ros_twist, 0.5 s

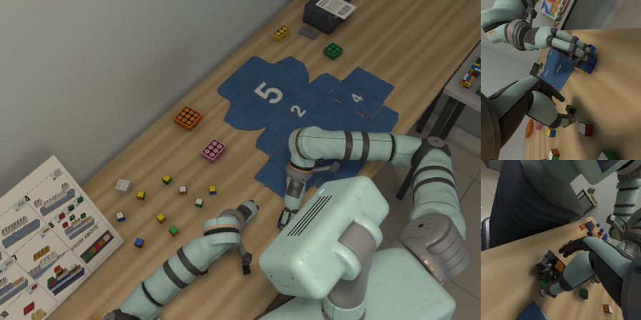R 380 -135 50, -1 1 -100, -60 80 1, 71, tips 13 -2 105, 20 81 105, 5 81 105. L 426 -20 56, 28 -2 -96, -39 91 -13, 18, tips 13 -18 105, 13 -61 106, 5 -36 61. Base. Camera -49 247 1185, 47 -26 -84, -49 -87 -1

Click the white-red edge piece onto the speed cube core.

right_twist: {linear: {x: 0.000, y: 0.001, z: -0.030}, angular: {x: 0.00, y: 0.00, z: 0.01}}
right_gripper: {position: 0.038}
right_thumb: {thumb_x: 0.000, thumb_y: 0.031, thumb_z: 0.000}
right_index: {index_x: 0.000, index_y: -0.030, index_z: 0.000}
right_middle: {middle_x: 0.001, middle_y: -0.033, middle_z: 0.000}
left_twist: {linear: {x: -0.130, y: 0.066, z: 0.010}, angular: {x: -0.02, y: 0.31, z: -0.94}}
left_gripper: {position: 0.018}
left_thumb: {thumb_x: 0.000, thumb_y: 0.000, thumb_z: 0.000}
left_index: {index_x: 0.000, index_y: 0.000, index_z: 0.000}
left_middle: {middle_x: 0.000, middle_y: 0.000, middle_z: 0.002}
cmd_vel: {linear: {x: 0.000, y: 0.000}, angular: {z: 0.000}}
